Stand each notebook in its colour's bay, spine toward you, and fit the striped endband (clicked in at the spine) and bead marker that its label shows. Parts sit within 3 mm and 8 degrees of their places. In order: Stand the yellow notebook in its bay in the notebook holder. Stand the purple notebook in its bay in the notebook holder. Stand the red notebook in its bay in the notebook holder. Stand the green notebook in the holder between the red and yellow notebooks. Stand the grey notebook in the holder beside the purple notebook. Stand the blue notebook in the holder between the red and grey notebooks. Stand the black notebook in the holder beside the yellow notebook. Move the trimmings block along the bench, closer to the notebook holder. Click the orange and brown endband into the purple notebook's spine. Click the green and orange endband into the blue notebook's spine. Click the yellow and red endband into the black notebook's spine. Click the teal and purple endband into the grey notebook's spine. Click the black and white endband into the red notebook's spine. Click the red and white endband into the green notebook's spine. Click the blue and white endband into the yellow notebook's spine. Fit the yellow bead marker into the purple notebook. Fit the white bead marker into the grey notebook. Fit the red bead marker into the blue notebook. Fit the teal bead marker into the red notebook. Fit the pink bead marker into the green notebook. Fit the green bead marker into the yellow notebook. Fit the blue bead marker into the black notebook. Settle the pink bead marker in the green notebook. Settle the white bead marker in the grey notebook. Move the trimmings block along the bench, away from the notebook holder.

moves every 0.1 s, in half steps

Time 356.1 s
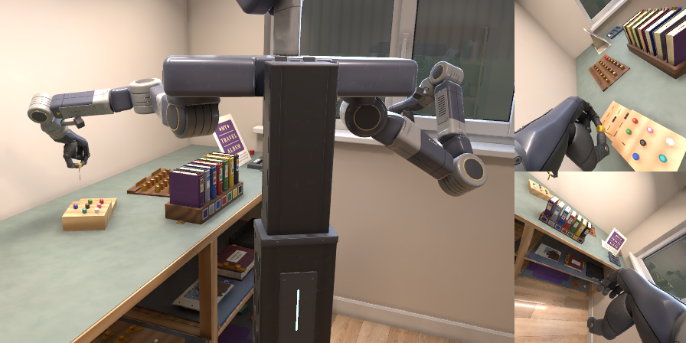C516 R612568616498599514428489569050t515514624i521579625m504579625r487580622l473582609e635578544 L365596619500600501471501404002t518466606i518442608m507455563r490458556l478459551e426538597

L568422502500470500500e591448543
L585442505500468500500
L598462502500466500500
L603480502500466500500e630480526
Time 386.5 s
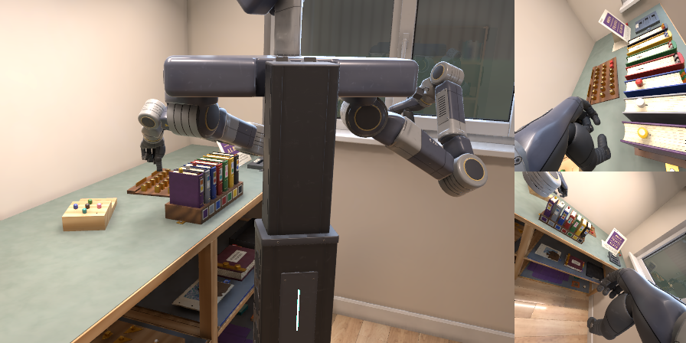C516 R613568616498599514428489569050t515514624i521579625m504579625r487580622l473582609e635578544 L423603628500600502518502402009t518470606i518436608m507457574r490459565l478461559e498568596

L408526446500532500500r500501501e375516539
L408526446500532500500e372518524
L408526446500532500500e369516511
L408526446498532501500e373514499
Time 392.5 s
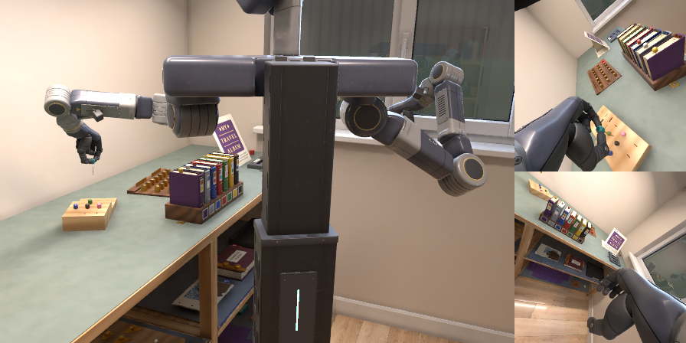C516 R612568616498599514428489569050t515514624i521579625m504579625r487580622l473582609e635578544 L381589605499600501479501402003t518466606i518442608m507455563r489457556l478458551e439548603

L577458548502474499500e605410532
L582476551500474497500e614432521
L585490552499474498500e624466511
L585496555498474501500e629490500
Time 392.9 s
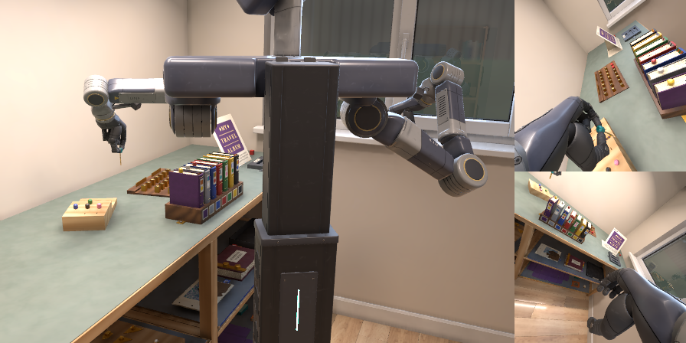C516 R613568616498599514428489569050t515514624i521579625m504579625r487580622l473582609e635578544 L400585617500600501499501400003t518466606i518442608m507455563r489457556l478458551e464534609

L583498556501476502500e629502490
L585498555501476502500e621520479
L583500553500476500500
L585500555502476499500
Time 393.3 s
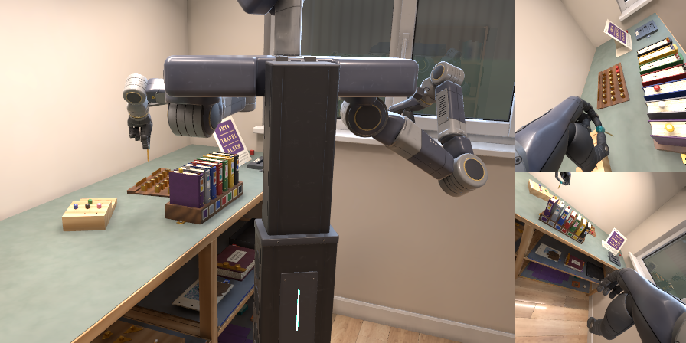C516 R613568616498599514428489569050t515514624i521579625m504579625r487580622l473582609e635578544 L418585630499600501517502402003t518466606i518442608m507455563r489457556l478458551e492536604

L585498555503474500500
L583498556501474502500e598514441
L583500556500476500500e588512441
L583500556502476499500e577516439
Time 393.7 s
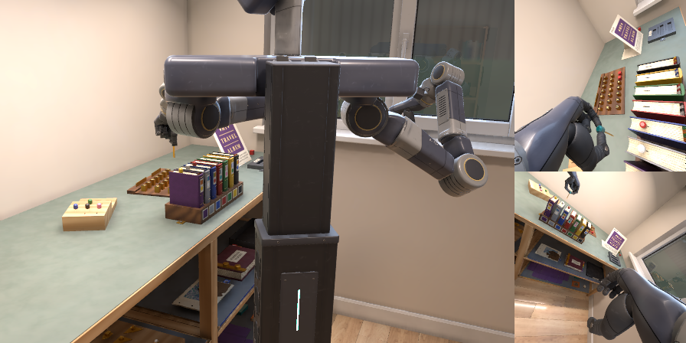C516 R613568616498599514428489569050t515514624i521579625m504579625r487580622l473582609e635578544 L437584643498600502536502407003t518466606i518442608m507455563r489457556l478458551e514540592

L582500554503476500500e564518441
L579498551503476500500
L574500547502478499500
L549510533502482499500
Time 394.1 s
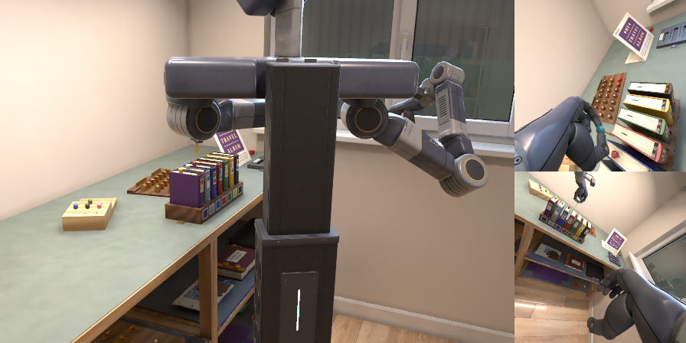C516 R613568616498599514428489569050t515514624i521579625m504579625r487580622l473582609e636578544 L454585654498600503551503414003t518466606i518442608m507455563r489457556l478458551e525544581

L523520515502488499500
L505516504
L499506498500498500500
hold
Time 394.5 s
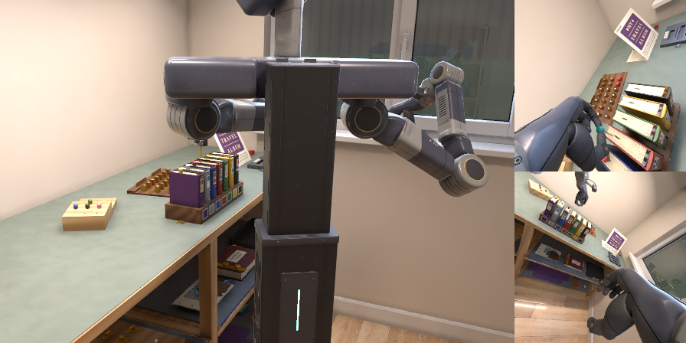C516 R613568616498599514428489569050t515514624i521579625m504579625r487580622l473582609e636578544 L456588655497600503554504416003t518466606i518442608m507455563r489457556l478458551e526548579

hold
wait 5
L498498497
hold
hold
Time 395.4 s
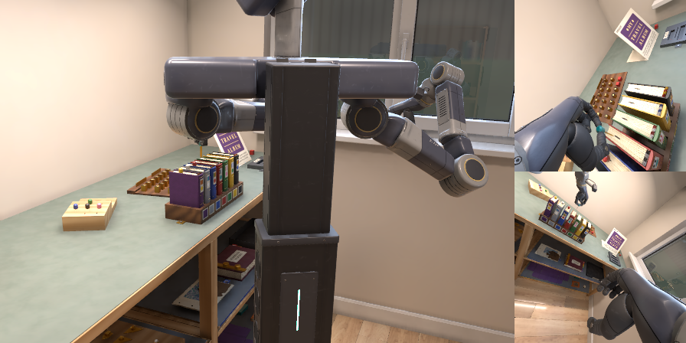C516 R613568616498599514428489569050t515514624i521579625m504579625r487580622l473582609e636578544 L456587655498600503554504416003t518466606i518442608m507455563r489457556l478458551e526548579

hold
L496512498500500497500
L495524496e497504502
L495524496502500499500
L498518497
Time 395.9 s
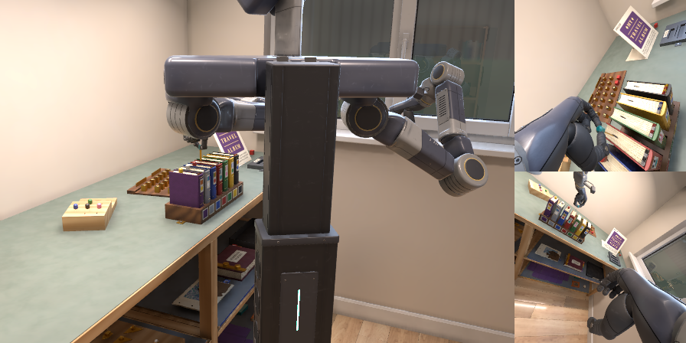C516 R613568616498599514428489569050t515514624i521579625m504579625r487580622l473582609e635578544 L456591655499600503554503416003t518466606i518442608m507455563r489457556l478458551e526548579

L498514497
L499512498
L499508498
hold
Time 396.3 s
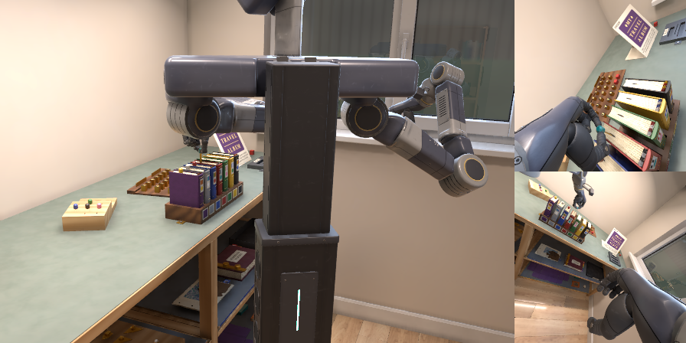C516 R613568616498599514428489569050t515514624i521579625m504579625r487580622l473582609e635578544 L456594655499600503554504416003t518466606i518442608m507455563r489457556l478458551e526550579

hold
L498508497
L498518497
L499526498
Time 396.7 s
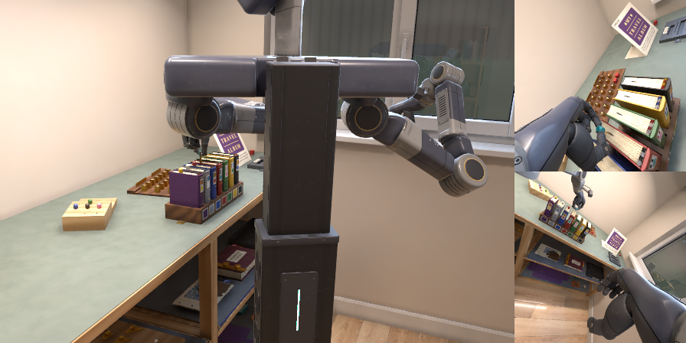C516 R613568616498599514428489569050t515514624i521579625m504579625r487580622l473582609e635578544 L456597655499600503554503416003t518466606i518442608m507455563r489457556l478458551e526551579

L499526498
L498524497
L499518496e500506497
L499512498
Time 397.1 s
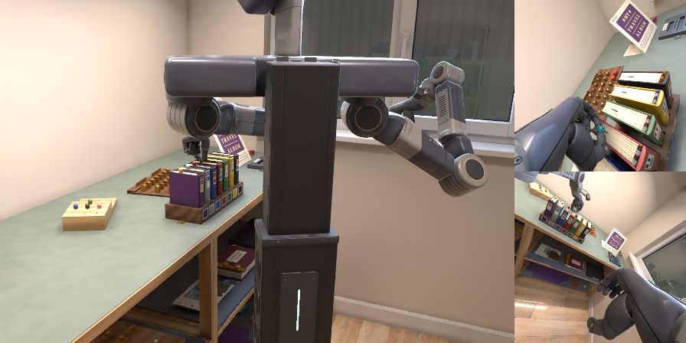C516 R613568616498599514428489569050t515514624i521579625m504579625r487580622l473582609e635578544 L456602655499600503554503416003t518466606i518442608m507455563r489457556l478458551e525554578

L499508498t500496498i501505497
Lt500499499i500502499
L498500497t500501500i500499500
Lt500503501i500498500
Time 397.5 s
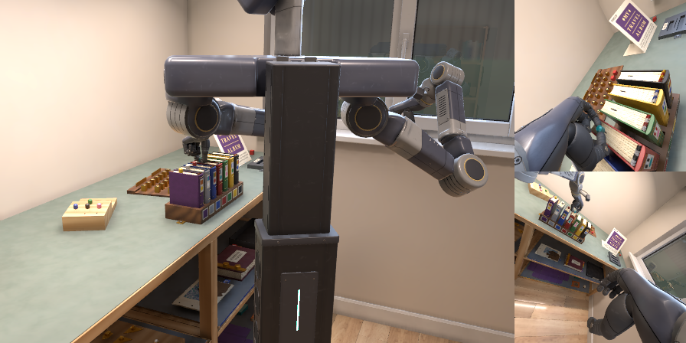C516 R613568616498599514428489569050t515514624i521579625m504579625r487580622l473582609e635578544 L456602655499600503554503416004t518466606i518441608m507455563r489457556l478458551e525555578

Lt500504501i500497500
hold
hold
Lt500503500
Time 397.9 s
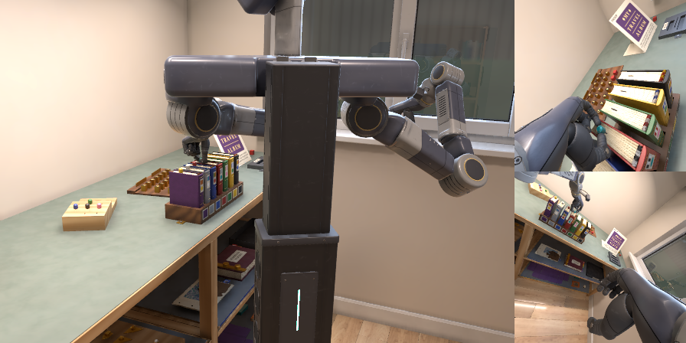C516 R613568616498599514428489569050t515514624i521579625m504579625r487580622l473582609e635578544 L456602655499600503554503416007t518469606i518439608m507455563r489457556l478458551e525554578

hold
hold
Lt500502501
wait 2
L496478495500506500500t500502501i499499500
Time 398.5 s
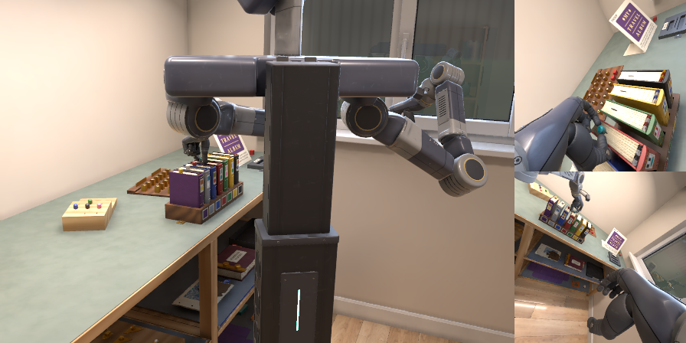C516 R613568616498599514428489569050t515514624i521579625m504579625r487580622l473582609e635578544 L456602655499600503554503416009t518471606i518438608m507455563r489457556l478458551e525554578

L487460489500514500500t500503501
L460472475500522500500t500499500i500498499m500501504r500502502l500501501
L430496459499528498500m500501506r500502506l501502505e466486545
L413516449499532498500i500499500r500500505l500501503e444500559
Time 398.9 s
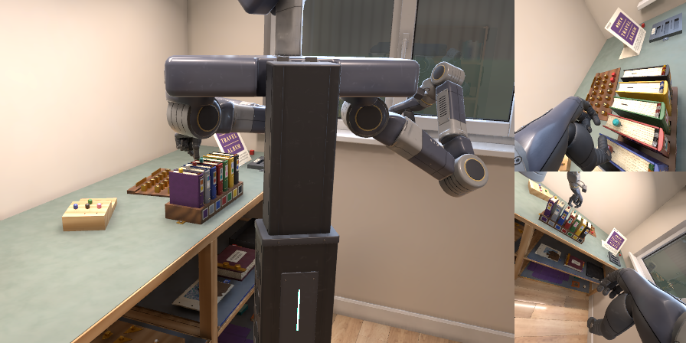C516 R613568616498599514428489569050t515514624i521579625m504579625r487580622l473582609e635578544 L448598650499600503541503409010t518471606i518437607m507456566r490459558l478459553e521551584

L411524449500532500500t500499500m499500506r500500503l501501505e435510560
L409526447498532501500m499500505r500500502l500500503
L411526446498532501500m500501505r500500502l501500502
L414526447500532500500m500500502r500500502l500500502e399518554
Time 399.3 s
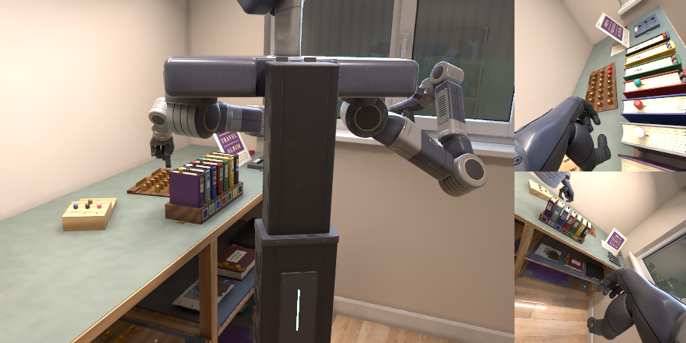C516 R613568616498599514428489569050t515514624i521579625m504579625r487580622l473582609e635578544 L428603639500600502518502402009t518470606i518436608m506456573r490459562l478460557e504555597

L414526447499532498500m500500502r500500502e388520547
L411526446499532498500r500500502e381522537
L409528447498532501500r500500502e377522525
L409526447498532501500l501501501e376522514
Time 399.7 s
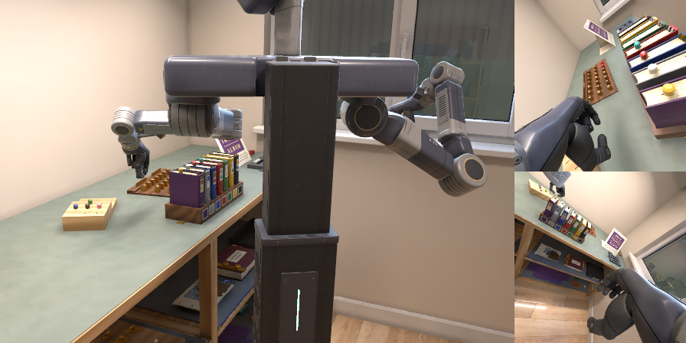C516 R613568616498599514428489569050t515514624i521579625m504579625r487580622l473582609e635578544 L409609628500600501494501400009t518470606i518436608m506456574r490459565l478460559e479559605

L411526446500532500500r500501501e378520503
L412526448500532500500
L412526448500530500500r500501501
L416528450498530501500
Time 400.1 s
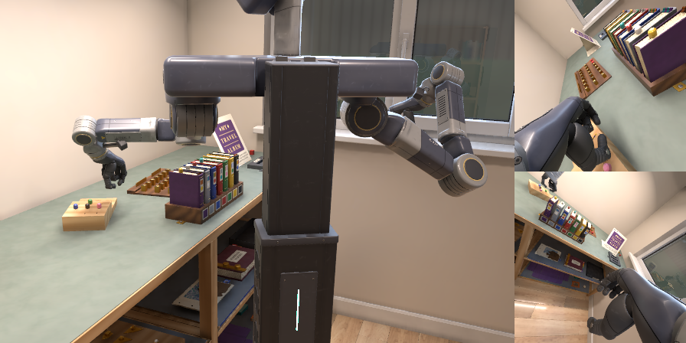C516 R613568616498599514428489569050t515514624i521579625m504579625r487580622l473582609e635578544 L390615617500600501470501405009t518470606i518436608m506456574r490460566l479461560e452564604

L427532454498528501500e405512468
L454538471500520500500
L485540489500510500500
L500526497
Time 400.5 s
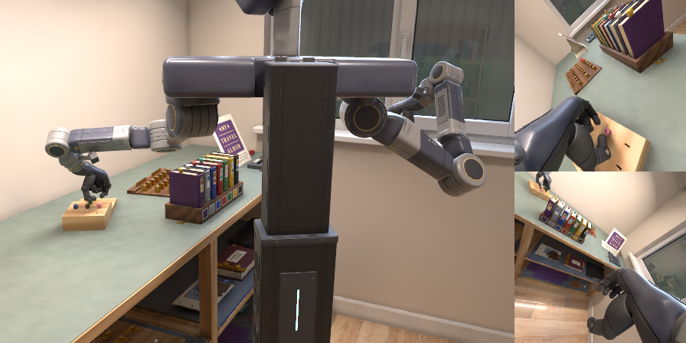C516 R612568616498599514428489569050t515514624i521579625m504579625r487580622l473582609e635578544 L380623611501600500455500411009t518470606i518436608m506456574r490460566l479461560e438568598

L502506499501502502500
hold
hold
hold
hold
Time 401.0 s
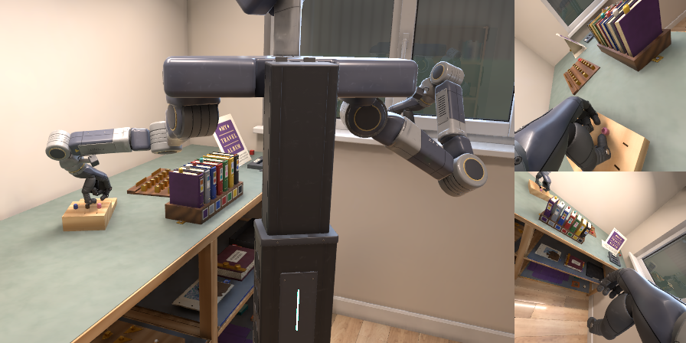C516 R612568616498599514428489569050t515514624i521579625m504579625r487580622l473582609e635578544 L380624611500600500454500411009t518470606i518436608m506456574r490460566l479461560e438568598

hold
hold
hold
L502500499
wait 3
L500508497
L500518497
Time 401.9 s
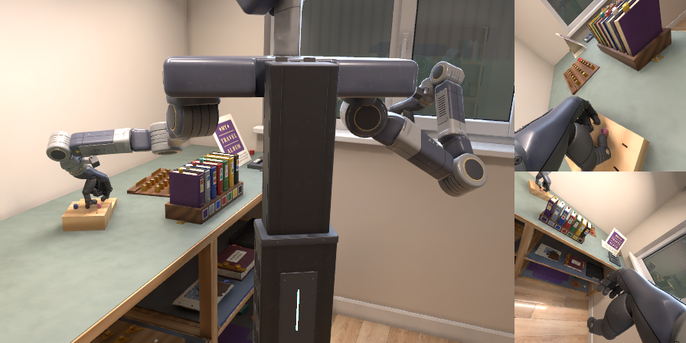C516 R613568616498599514428489569050t515514624i521579625m504579625r487580622l473582609e635578544 L380626611500600500454500411009t518470606i518436608m506456574r490460566l479461560e438569597

L500520500
L500516500
L499510498
L500506497
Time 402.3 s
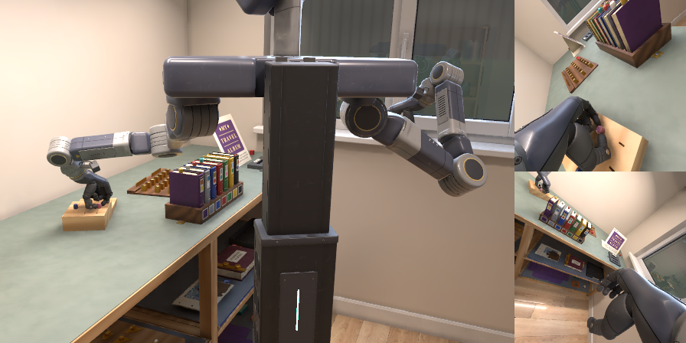C516 R612568616498599514428489569050t515514624i521579625m504579625r487580622l473582609e635578544 L380629611500600500454500411009t518470606i518436608m506456574r490460566l479461560e438570597

hold
hold
Lt500496500i500505500
Lt500495500
Li501505500
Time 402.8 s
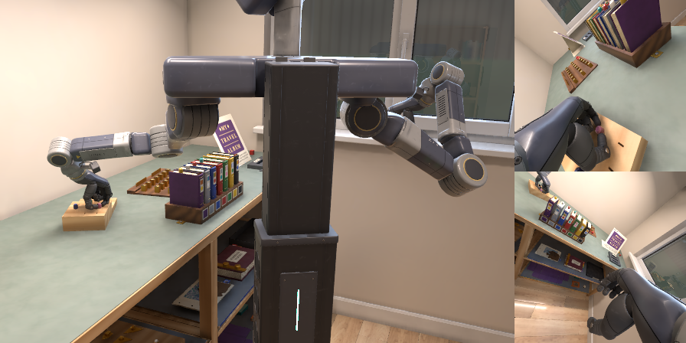C516 R612568616498599514428489569050t515514624i521579625m504579625r487580622l473582609e635578544 L380629611500600500454500411005t518468606i518439608m506456574r490460566l479461560e438571597

Li501506500
Lt500502500i500502499
Lt500500499i500503498m500500499r500499499l500500499
L499500498t501496497i501504496m500500497r500500497l501500497
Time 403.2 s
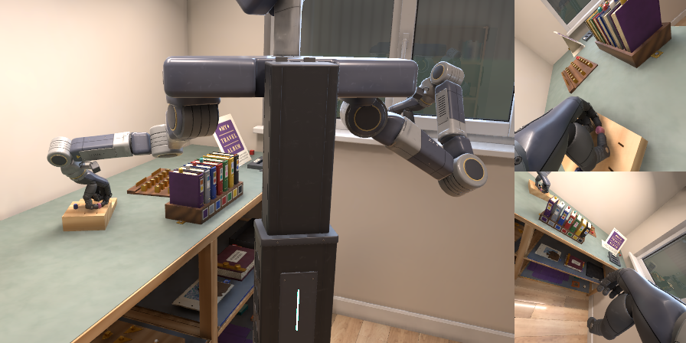C516 R613568616498599514428489569050t515514624i521579625m504579625r487580622l473582609e635578544 L380629611500600500454500411004t517468607i518442608m506456574r490460566l479461559e438571597

Lt501494497
Lt501494498i501506498m500500497r500500497
Lm500500497r500500497l501500497
Lt500495498m500500497
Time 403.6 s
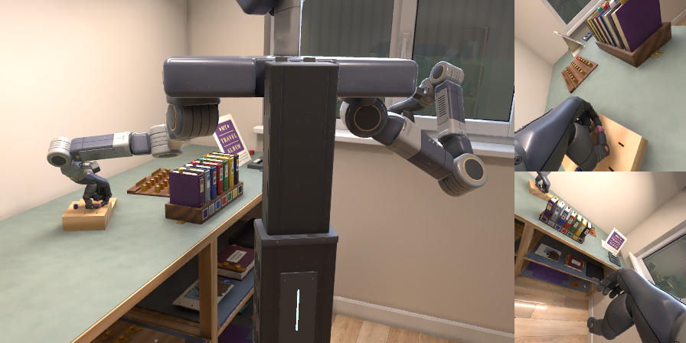C516 R612568616498599514428489569050t515514624i521579625m504579625r487580622l473582609e635578544 L380629611500600500454500411002t518466606i518442608m506456570r490460562l479461556e438571597

Lt500494497i501506497m500500497r500500497
Lm500500497r500499497l500500498
hold
L500496497m500500497r500499497l500499498
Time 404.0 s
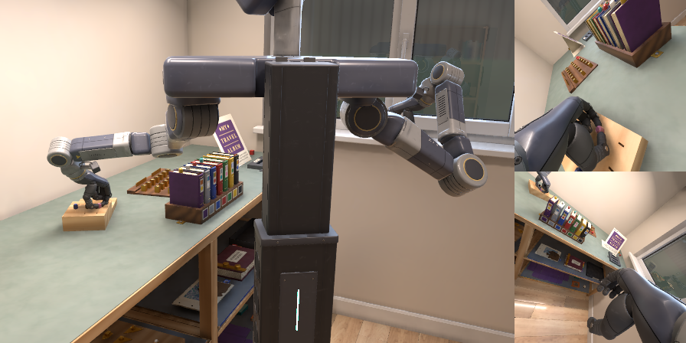C516 R613568616498599514428489569050t515514624i521579625m504579625r487580622l473582609e635578544 L380629611500600500454500411002t518466606i518442608m506456566r490460559l479461553e438571597

L500492497
L499486498m500500497r500499498
L499478498500498500500m500499498l500499499
L500460497500494500500e505478511
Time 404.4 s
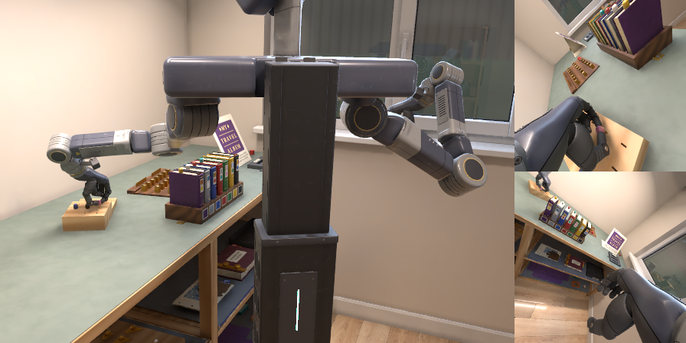C516 R612568616498599514428489569050t515514624i521579625m504579625r487580622l473582609e635578544 L380625611500600500455500410002t518466606i518442608m506456563r490459557l479459552e438570597

L506444501500488500500e513470518
L530442518500480500500r500499499l500499499e544472527
L557444538500474500500e578474535
L574450550500474500500e598476532
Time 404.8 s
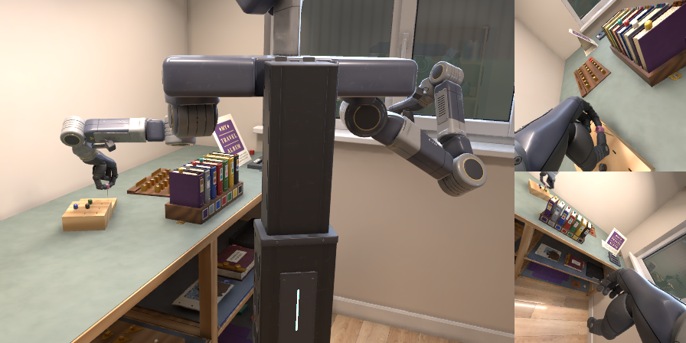C516 R612568616498599514428489569050t515514624i521579625m504579625r487580622l473582609e635578544 L388613617500600500470500405002t518466606i518442608m506455563r490458556l478458551e448563603

L582458554502474499500e608478525
L585462555502472499500e613476516
L582464551500472500500e615478505
L581462553500472500500e615478495
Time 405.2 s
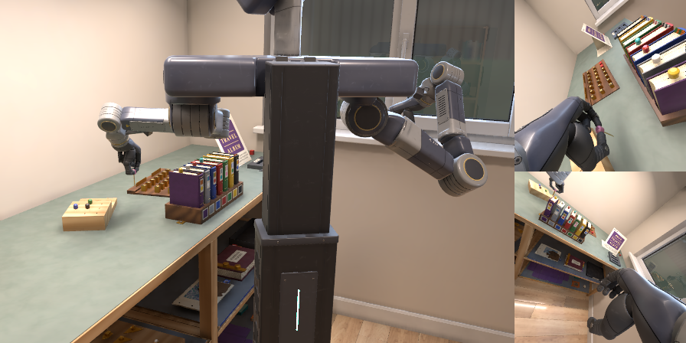C516 R613568616498599514428489569050t515514624i521579625m504579625r487580622l473582609e635578544 L407605629500600501491501400002t518466606i518442608m506455563r490458556l478458551e472558606

L580464555500472500500e613480485
L580462555503472500500e608478475
L582462554503472500500e602476467
L582462554500472500500e595482460
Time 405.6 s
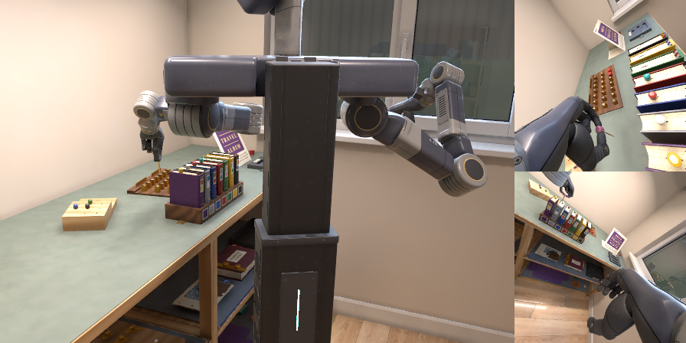C516 R613568616498599513428489569050t515514624i521579625m504579625r487580622l473582609e635578544 L425597642499600502512502401002t518466606i518442608m506455563r490458556l478458551e496553601

L581462553500472500500e590486454
L579462554503472500500e581488451
L580464555503472500500e569488452
L580462555502472499500
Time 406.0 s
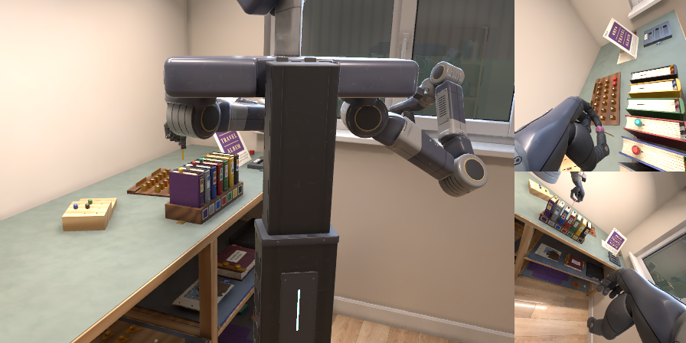C516 R613568616498599514428489569050t515514624i521579625m504579625r487580622l473582609e635578544 L443588654498600502533503406002t518466606i518442608m506455563r490458556l478458551e514550591

L580464555502472499500
L578470552503472500500
L570482545501474502500
L543506528502480499500e513510483
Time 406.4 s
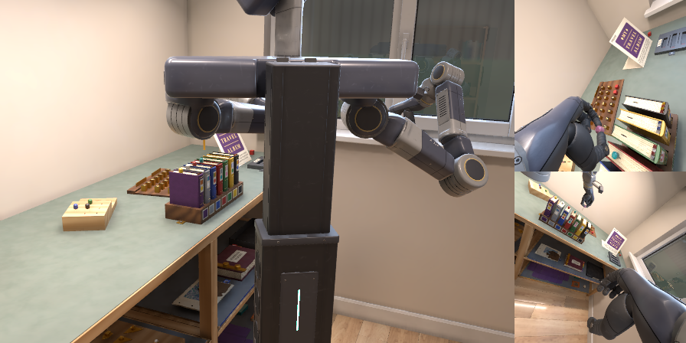C516 R613568616498599514428489569050t515514624i521579625m504579625r487580622l473582609e635578544 L459583665497600503551504414002t518466606i518442608m506455563r490458556l478458551e521551584

L515528511502486499500
L500524500
L498510497
hold
